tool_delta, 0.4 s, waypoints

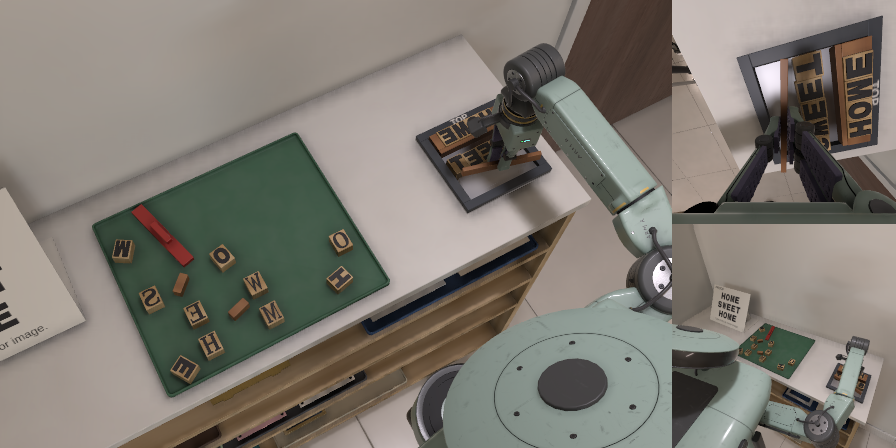R 293 1161 722, 0 100 0, -24 0 97, 7. Base. Camera 1226, -1 89 45, 100 1 0

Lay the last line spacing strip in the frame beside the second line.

R501501525500500496493 B500500500
